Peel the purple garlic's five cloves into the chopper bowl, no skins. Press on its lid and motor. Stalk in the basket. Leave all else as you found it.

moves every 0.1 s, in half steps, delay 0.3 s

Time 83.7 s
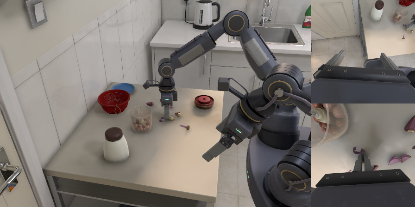C533 R500683507500600491502509600009e567583518 L526620388451584524543500590110e620590335

hold
hold
R502490500
R504476499
R511468502502500500500
R519468507506500499500
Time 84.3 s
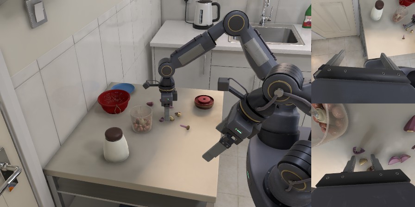C533 R500683508500600491502509600046e567583518 L526620388451584524543500590110e620590335

R530472509510500500500
R534478508512500500500
R530484509510500500500
R517490505
R509496503502500500500
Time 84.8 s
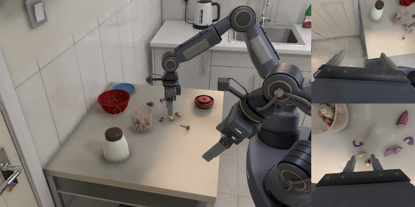C533 R505675509500600496502504600046e572578517 L526620388451584524543500590110e620590335

hold
hold
R493508495494486499497
R486518488490472500496
R486524488488468500500
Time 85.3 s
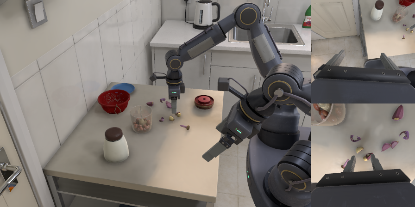C533 R508674510500600500502500600046e576576516 L526620388451584524543500590110e620590335

R488524490488470500497
R493530495492480499500
R497534496
R500522498
hold
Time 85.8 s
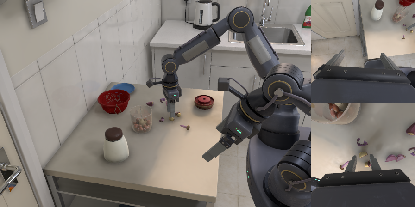C533 R504679507502600491479509597039e571580519 L526620388451584524543500590110e620590335

hold
R502500502500500500497
R502500502500500500496
hold
R502498500500500500497
hold
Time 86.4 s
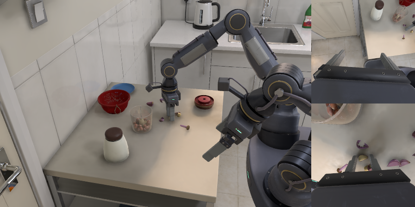C533 R504683507502600490477510597039e568582520 L526620388451584524543500590110e620590335

R502498500500500500497
hold
hold
hold
hold
